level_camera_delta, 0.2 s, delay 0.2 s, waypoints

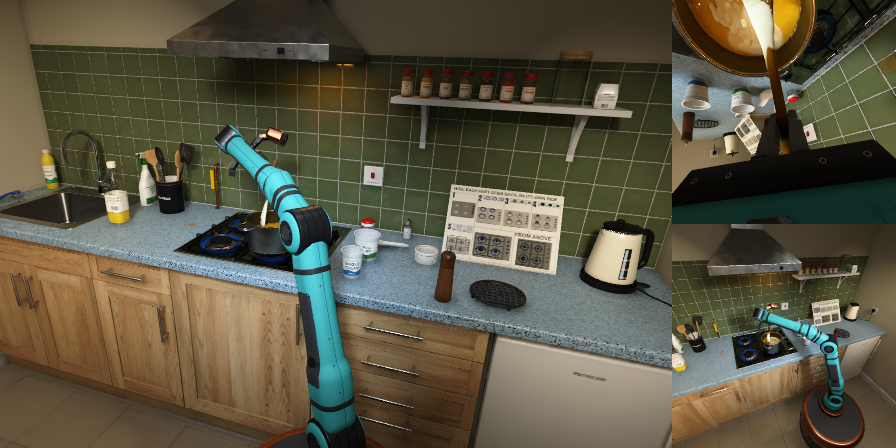R -225 430 1577, 62 71 33, -44 -4 90, 13. Base. Camera 720, 1 36 93, 100 -3 0

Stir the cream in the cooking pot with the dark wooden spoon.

R563492507509501486487 B500501500
